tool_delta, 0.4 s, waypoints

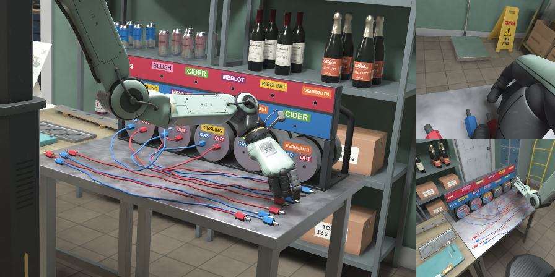R 246 535 1488, 33 94 11, 32 0 -95, 23, tips 22 27 129, 23 86 130, 8 52 90, -14 48 80. Base. Camera 558, 2 25 97, 100 -7 0

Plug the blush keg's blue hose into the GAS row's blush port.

R490510512505499487501t500500500i499500500m500500500r500500500 B500500500
